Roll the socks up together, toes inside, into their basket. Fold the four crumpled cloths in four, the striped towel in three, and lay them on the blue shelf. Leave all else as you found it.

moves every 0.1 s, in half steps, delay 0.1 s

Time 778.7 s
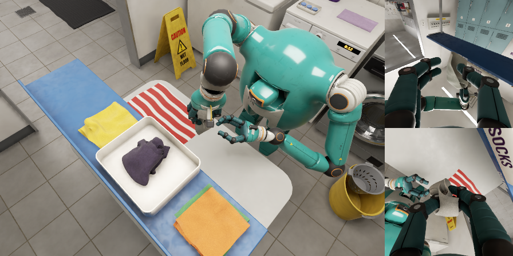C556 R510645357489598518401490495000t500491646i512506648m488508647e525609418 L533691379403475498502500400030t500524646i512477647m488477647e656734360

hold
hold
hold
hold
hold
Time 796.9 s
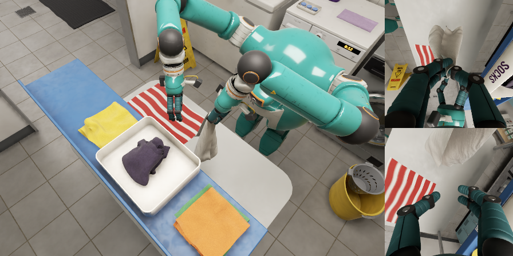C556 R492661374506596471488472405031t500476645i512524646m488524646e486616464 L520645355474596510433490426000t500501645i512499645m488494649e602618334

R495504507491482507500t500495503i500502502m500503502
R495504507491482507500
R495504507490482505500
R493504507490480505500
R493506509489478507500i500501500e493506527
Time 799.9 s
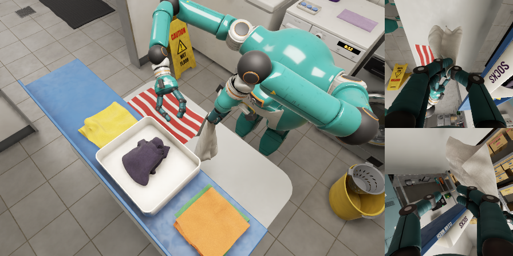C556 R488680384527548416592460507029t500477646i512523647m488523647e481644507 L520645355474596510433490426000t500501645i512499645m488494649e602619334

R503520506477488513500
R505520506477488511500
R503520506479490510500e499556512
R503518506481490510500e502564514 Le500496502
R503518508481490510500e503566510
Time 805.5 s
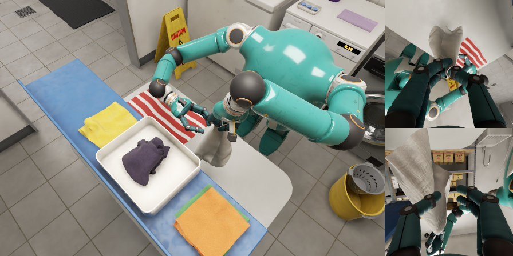C556 R517690381578524441560499580029t500477646i512523647m488523647e483697485 L526648352491596527401490504000t500500644i512499646m488494648e597625333

hold
hold
hold
hold
hold
hold
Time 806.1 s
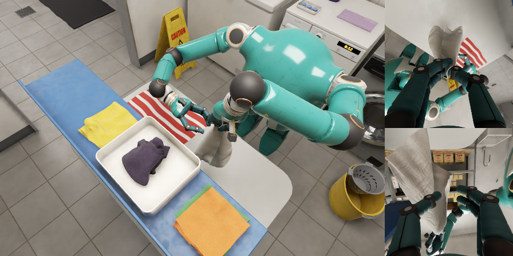C556 R517690381578524441560499580029t500477646i512523647m488523647e483697485 L526648352491596527401490504000t500500645i512499646m488494648e597625333

hold
hold
hold
hold
hold
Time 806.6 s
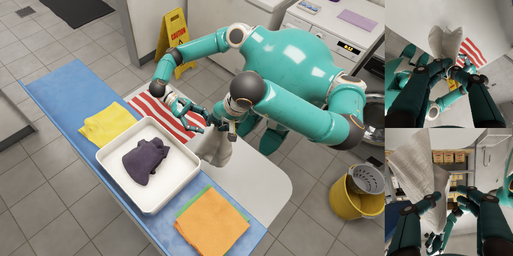C556 R517690381578524441560499580029t500477646i512523647m488523647e483697485 L526648352491596527401490504000t500500645i512499646m488494648e597625333

hold
hold
hold
hold
hold
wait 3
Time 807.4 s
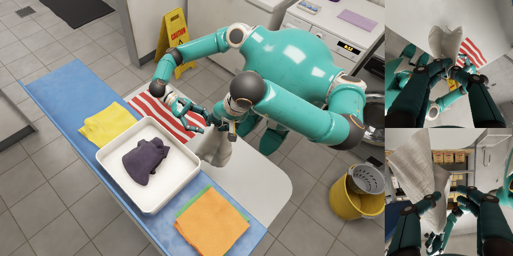C556 R517690381578524441560499580029t500477646i512523647m488523647e483697485 L526648352491596527401490504000t500500644i512499646m488494648e597625333

hold
hold
hold
hold
hold
hold
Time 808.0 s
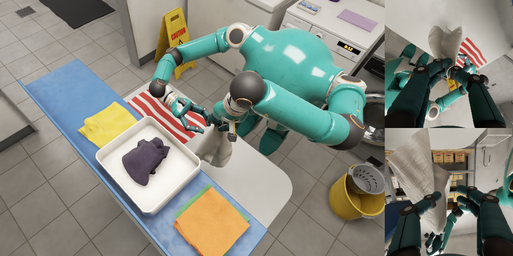C556 R517690381578524441560499580029t500477646i512523647m488523647e483697485 L526648352491596527401490504000t500500644i512499646m488494648e597625333

hold
hold
hold
hold
hold
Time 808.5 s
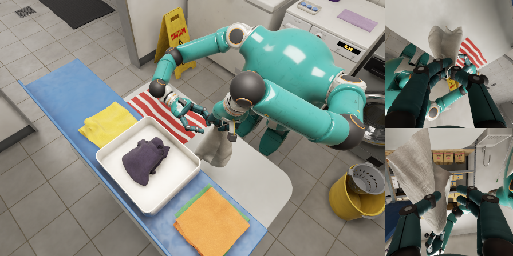C556 R517690381578524441560499580029t500477646i512523647m488523647e483697485 L526648352491596527401490504000t500500644i512499646m488494648e597625333

hold
hold
hold
hold
hold
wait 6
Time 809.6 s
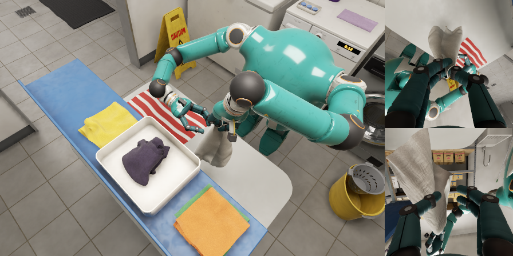C556 R517690381578524441560499580029t500477646i512523647m488523647e483697485 L526648352491596527401490504000t500500644i512499646m488494648e597625333

hold
R506502495
R511502489
R514502484
R516502482
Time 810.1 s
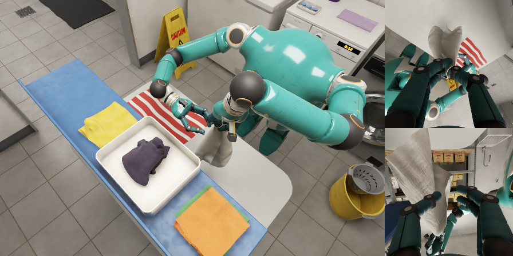C556 R518691380578524441560499580029t500477646i512523647m488523647e483698484 L526648352491596527401490504000t500500644i512499646m488494648e597625333

R518504480
R522506478
R524506477e500498480
R524506479
R520504484500500502500
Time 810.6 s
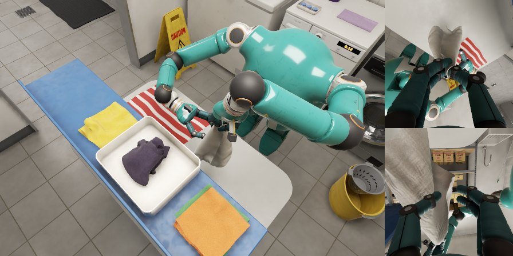C556 R523692374578523441560499580029t500477646i512523647m488523647e483699479 L526648352491596527401490504000t500500644i512499646m488494648e597625333

R521506486
R517504488
R515506490
R507502493
R502500498
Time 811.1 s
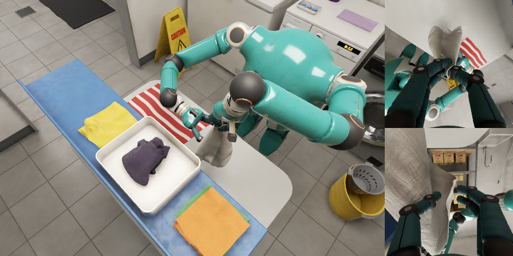C556 R528693370577524442560500580029t500477646i512523647m488523647e484699476 L526648352491596527401490504000t500500644i512499646m488494648e597625333

R500500500
hold
Rt500505500i500495500m500496500
Rt500506500m500495500
Rt500506500i500494500m500495500
Rt500506500i500494500m500495500
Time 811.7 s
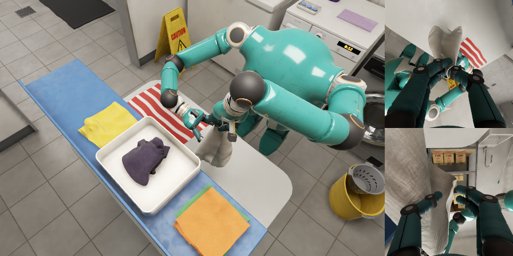C556 R528693370577524441560500580023t500480646i512520647m488520647e484699475 L526648352491596527401490504000t500500644i512499646m488494648e597625333

Rt500506500i500494500m500495500
Rt500506500i500494500m500495500
Rt500506500i500494500m500495500
Rt500506500i500494500m500495500
Rt500506500i500494500m500495500
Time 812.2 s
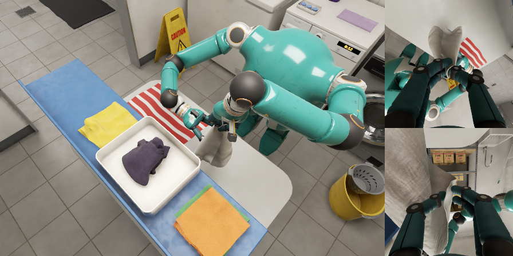C556 R528693370577524441560500580007t500489646i512512647m488513647e484699475 L526648352491596527401490504000t500500644i512499646m488494648e597625333

Rt500506500i500494500m500495500
Rt500506500i500494500m500494500
Rt500506499i500493499m500494499
Rm500493500
Rt500503498i500495498m500493499
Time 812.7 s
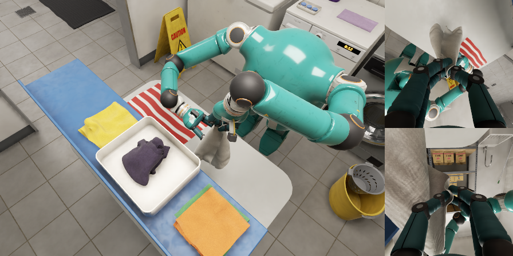C556 R528693370577524441560500580000t500494647i512507649m488508648e484699475 L526648352491596527401490504000t500500644i512499646m488494648e597625333

Rt500505498i500495498m500495499
Rt500517492i500486494m500489494
Rt500528484i500477488m500480489
Rt500535476i500471483m500473484
Ri500471483m500473484
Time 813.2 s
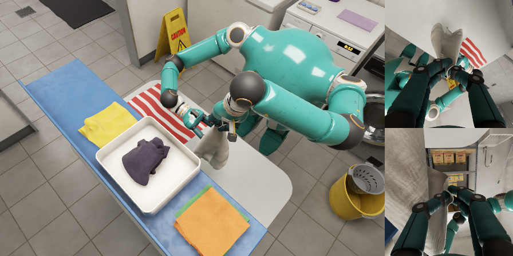C556 R528693370577524441560500580000t500495647i512506648m488506648e484699475 L526648352491596527401490504000t500500644i512499646m488494648e597625333

hold
hold
hold
hold
hold
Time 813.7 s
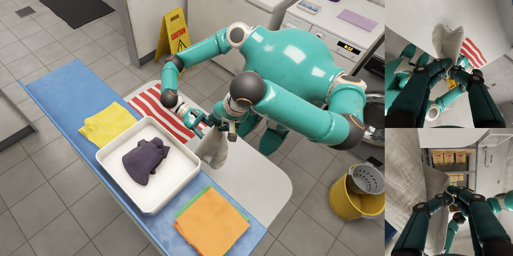C556 R528693370577524441560500580000t500497646i512505648m488506647e484699475 L526648352491596527401490504000t500500644i512499646m488494648e597625333

hold
R496498504502500504500 L508504499500494500500
R493498509507502507500 L516510498500488500500
R493496511507504509500 L520512498500486502500
R493496513507504511500 L520514498502484502500
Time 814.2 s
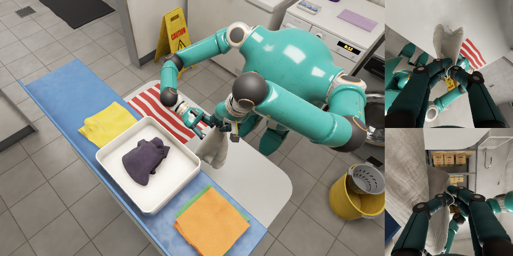C556 R527693371576528442561500579000t500497646i512505648m488506647e483698476 L527649352490596526401490500000t500500644i512499646m488495648e600625331

R491494513507502511500 L522516496502482502500
R489494513509502511500 L524516495502482500500
R491494513509504513500 L526518497502480502500
R492494515510504515500 L526522497502478502500e544506479
R492492515512504517500 L528524495502476502500
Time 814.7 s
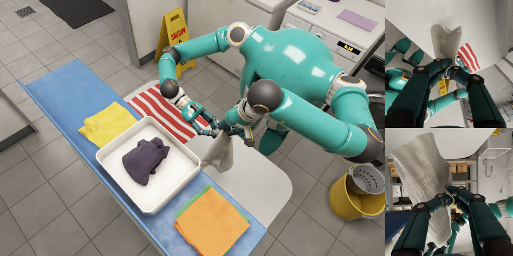C556 R525692374571540442564500577000t500497645i512505648m488506647e479690479 L533653351484595525402488483000t500500644i512499646m488495648e609628325

R490490515512504517500e485450508 L528524497504474502500
R490490515512504519500 L528526497504474502500
R489492513512504519500 L528530497502474502500
R491490513514506521500 L528534497502474502500
R493488511514506521500 L528532497502474502500
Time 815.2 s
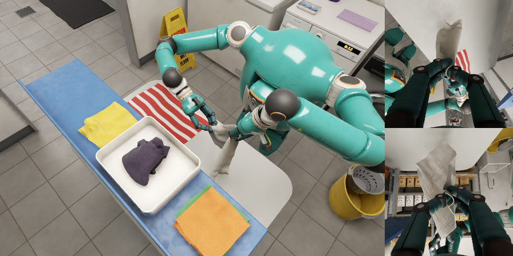C556 R522690378560557444566503575000t500498645i512505647m488506647e476678481 L541661350476594523409487460000t500500644i512499646m488495648e622631320

R493486511515506523500 L526532499502478500500
R495488511517506522500 L524532499502480500500
R495488509517506522500 L522534498502482502500
R497488508516506520500 L522532498502484502500
R497486506514504521500 L520532498502484500500e532506497
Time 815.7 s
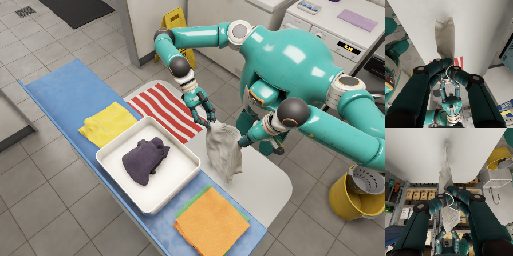C556 R520687381544575451570506571000t500498645i512505647m488506647e474666478 L547669350471594519420487442000t500500644i512499646m488495648e633634318

R497488506512504519500 L516530500502484500500e528502499
R497488506512504517500 L514528500502486502500
R498490504512504517500 L512526501500488502500
R498492502510504515500 L512526501500488500500
R500490502509504513500i500473484 L510522499502488500500
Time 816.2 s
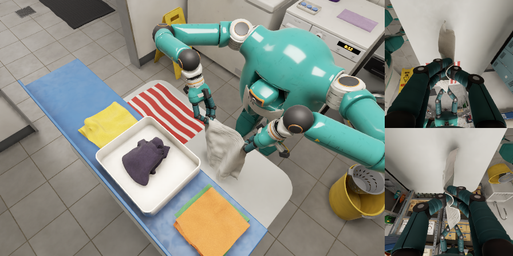C556 R518684383528587459572510569000t500498645i512504647m488506647e474657472 L552677349468593516428487431000t500500644i512499646m488494648e640636317

R498490502509504513500 L510520499502490500500
R498492502507504511500 L508518501500492502500
R500494502505502508500 L506512501
L502504500500498500500
hold
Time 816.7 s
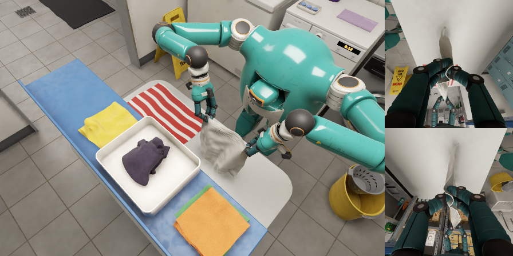C556 R518682384517592464573513567000t500498645i512504647m488506647e475652467 L554683349466593514434487426000t500500644i512499646m488495648e643638317

hold
hold
hold
hold
hold
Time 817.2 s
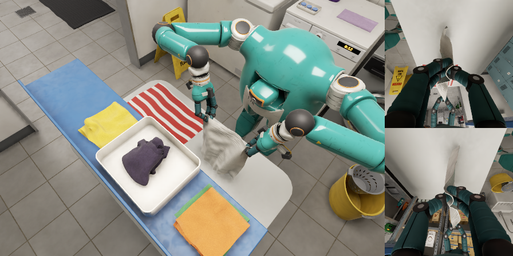C556 R518682384517592465573513567000t500498645i512504647m488506647e475652467 L554682349466593514435487425000t500500644i512499646m488495648e643637317

hold
hold
hold
hold
hold
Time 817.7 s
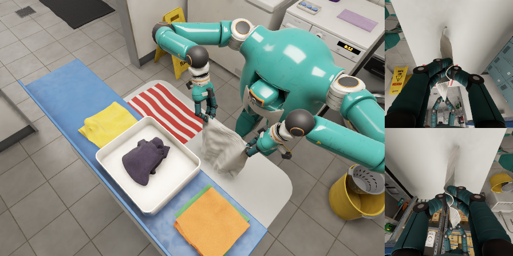C556 R518682384517592465573513567000t500498645i512504647m488506647e475652467 L554682349466593514435487425000t500500644i512499646m488495648e643637317

hold
hold
hold
hold
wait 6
R491502495 L497502492
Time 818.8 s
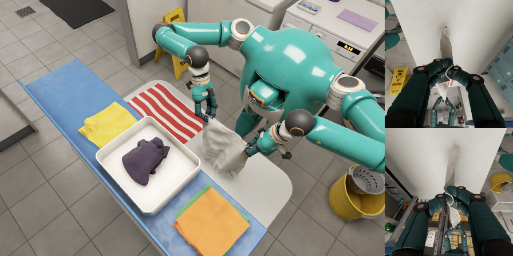C556 R518682384517592465573513567000t500498645i512504647m488506647e475652467 L554683349466593514435487425000t500500644i512499646m488494648e643637317

R483506492 L492504483
R481508490 L490506479
R483508488 L488508481
R484510486 L488512483
R484516486 L486514483
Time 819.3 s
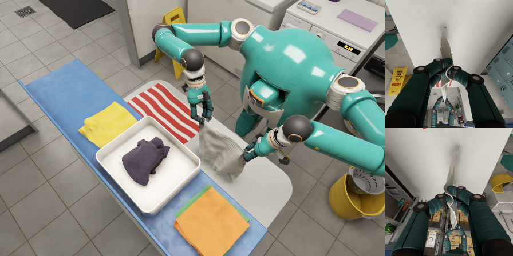C556 R514684382517592465573512568000t500498645i512504647m488506647e475653467 L552684345466593514435487425000t500500644i512499646m488494648e642639316

R484520486 L486518483
R484522484 L484522484
R482524482 L484524482
R482524482 L482526480e488508497
R482526480 L482526480
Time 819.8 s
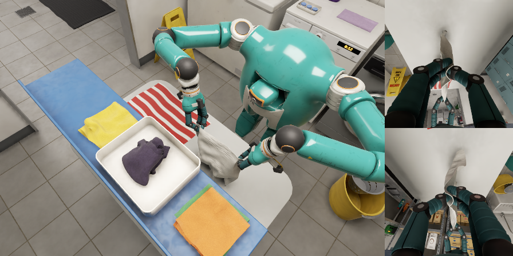C556 R509690377517592465573512568000t500498645i512504647m488506647e475657465 L548690340466593514435487426000t500500644i512499646m488494648e640642315

R479528478 L480526480
R479526478e503508492 L479526478
R479530478e503510492 L477530476
R477530476e503514490 L477530476
R478534478e503518490 L479534478
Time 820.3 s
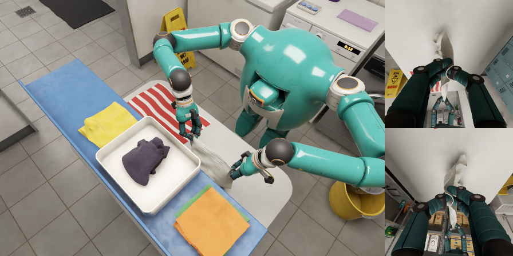C556 R503697371517592465573512568000t500498645i512504647m488506647e475660462 L542697334466593514435487426000t500500644i512499646m488494648e635645315

R479530478e503516490 L479530478
R482530480e503514490 L482530480
R484534482 L484534484
R484532484 L484532484
R484530484 L484530484
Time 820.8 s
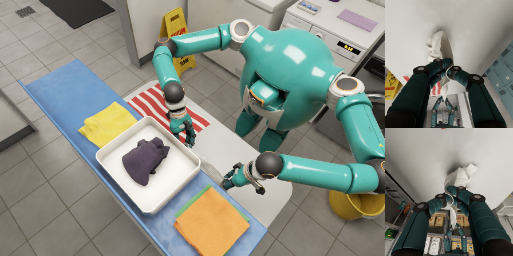C556 R498706366517592465572512568000t500498645i512504647m488506647e476665459 L537706329466593514434487426000t500500644i512499646m488494648e631650315

R486530485 L486530483
R489530487 L487528487
R489528489 L487526489
R489524489 L489524489
R491524489 L491524489
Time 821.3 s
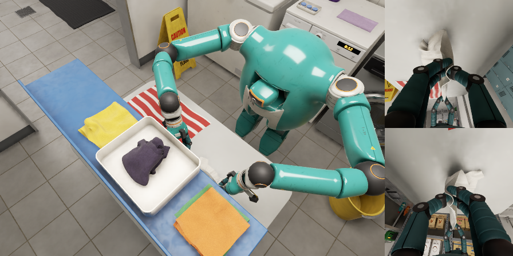C556 R495714362517592465572512568000t500498645i512504647m488506647e477669456 L533714326466593514434487426000t500500644i512499646m488494648e627655315

R493522491 L493524491
R493522493 L493522491
R493520493 L493520493
R493520493 L493518495
L496512496
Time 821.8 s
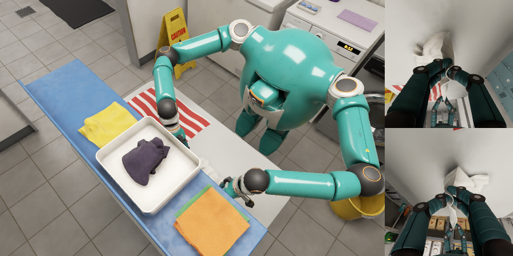C556 R493720360517592465573512568000t500498645i512504647m488506647e478672455 L531720323466593514434487426000t500500644i512499646m488494648e625659315

hold
hold
hold
hold
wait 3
R502490504 L504490502
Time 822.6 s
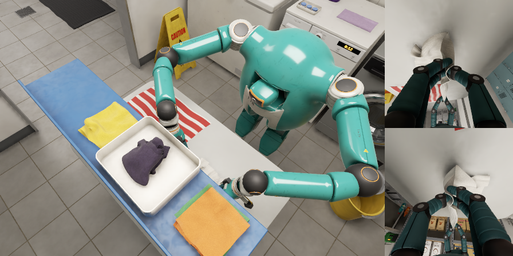C556 R492720360517592465573512568000t500498645i512504647m488506647e478673454 L531721323466593514434487426000t500500644i512499646m488494648e624659315

R507480507502500502500 L507478505498500498500
R509474509502500504500 L509472509e504474500
R509474509502500504500 L509474509498500496500
R509472509504500504500 L509472511498500496500
R511468511 L511470513498500496500
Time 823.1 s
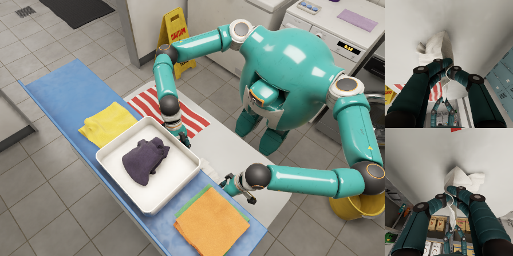C556 R494715362515593466572513568000t500498645i512504647m488506647e478670455 L532715325468594512434487426000t500500644i512499646m488495648e625655315

R513466513504500504500 L513466513498500496500
R514464515504500504500 L514464515498500496500
R516462516504500504500 L514462517496500496500
R516460516505500506500 L516460516496500496500
R518456518505500506500e498464498 L518458518495500494500
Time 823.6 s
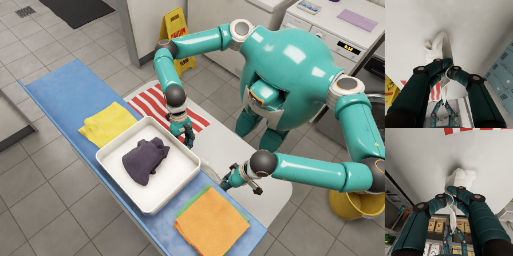C556 R498705366512595470572513568000t500498645i512504647m488506647e477664455 L536705329471595509434486426000t500500644i512499646m488495648e627650315

R518456520507500505500 L520458520495500494500
R521456522507500505500 L521458524495500494500
R522456522507498505500 L521456524495500494500
R523458524507500505500 L521458524495500494500e505466508
R523460524507500505500 L523460524495500494500
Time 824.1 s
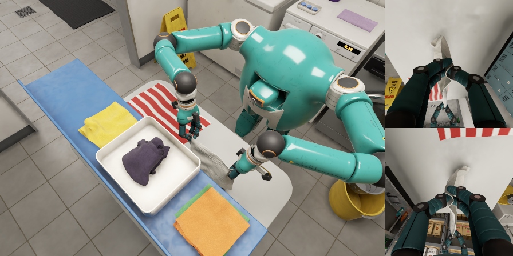C556 R503693371507597475571513569000t500498645i512504647m488506647e477656455 L542694334475597504434486426000t500500644i512499646m488495648e629643316

R521460524505500506500 L523460524495500492500
R521466522506500503500 L523466524495500492500
R520466520504500504500 L519466522495500494500
R520468520505498506500 L518470520498500496500
R518472520504500504500 L518472518498500496500
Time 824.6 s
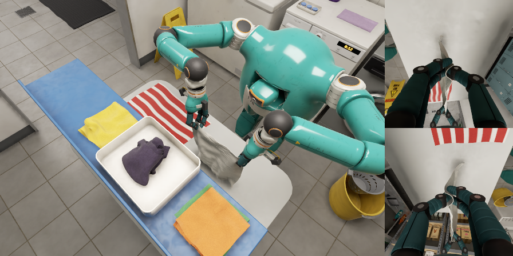C556 R509683377502598479571513570000t500498645i512504647m488506647e478649454 L548684340480598500433486427000t500500644i512499646m488495648e630635318

R518474518504500504500 L518474518496502496500
R518478516504500504500 L516476516496502496500
R516478514 L516480516498500496500
R514480515502500502500 L516482514498500496500
R512482515504500504500 L511482513498500496500
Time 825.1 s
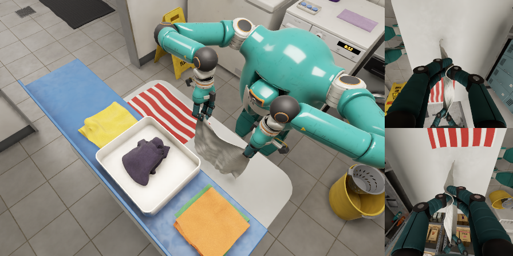C556 R513677382500598482570513570000t500498645i512504647m488506647e479644453 L552677345483598497432486428000t500500644i512499646m488495648e630631319

R509490507 L507490507
L502498504
hold
R498500500
hold
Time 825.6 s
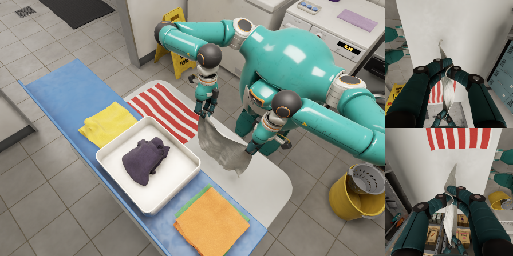C556 R515675383498599484570513570000t500498645i512504647m488506647e479642453 L554675346484599496432486428000t500500644i512499646m488495648e630630319

hold
hold
hold
hold
hold
